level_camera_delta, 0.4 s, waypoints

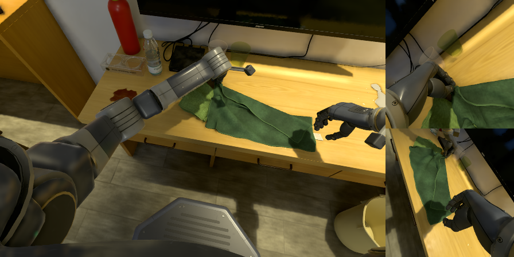R 402 518 290, 0 100 0, -48 0 88, 23, tips 15 28 125, 21 66 126, 4 66 125, -12 66 122, -28 68 110. L 107 578 559, 2 100 9, -20 9 -98, 0, tips 11 -41 124, 21 -50 126, 1 -50 126, -13 -47 121, -28 -49 109. Camera 1104, 0 87 50, 100 0 0

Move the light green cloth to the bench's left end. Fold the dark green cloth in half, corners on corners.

R494505502500507500499t500500499i500500500m500499500r500501500l500500500 L500500500t508469485i498520490m503511494r500500500l500500500
